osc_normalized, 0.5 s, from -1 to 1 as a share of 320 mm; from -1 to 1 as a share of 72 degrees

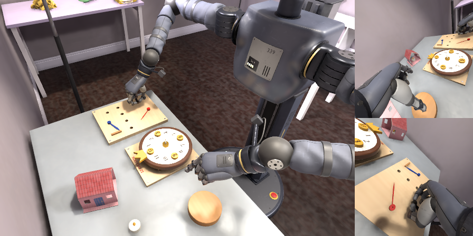R 440 -376 29, 0 0 -100, 99 11 0, 3, tips 19 33 107, 19 58 108, 6 44 67, -10 40 59, -21 40 54. L 487 161 155, -1 -28 -96, -79 60 -16, 65, tips 15 7 124, 15 -102 125, 6 -44 74, -10 -40 66, -22 -39 59. Base. Camera 787 428 726, -43 -60 -68, -82 57 1

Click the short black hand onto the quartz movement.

[0.047, 0.385, 0.153, 0.000, 0.004, 0.549, 1.00, 0.000, 0.000, 0.000, 0.000, 0.000, 0.000, 0.000, 0.004, -0.010, 0.000, 0.003, -0.005, -0.001, 0.005, -0.009, 0.000, 0.000, 0.000, 0.000, 0.000, 0.000, -0.37, 0.000, 0.000, 0.000, 0.000, 0.000, 0.000, 0.000, 0.000, 0.000, 0.000, 0.000, 0.000, 0.000, 0.000, 0.000, 0.000, 0.000, 0.000]
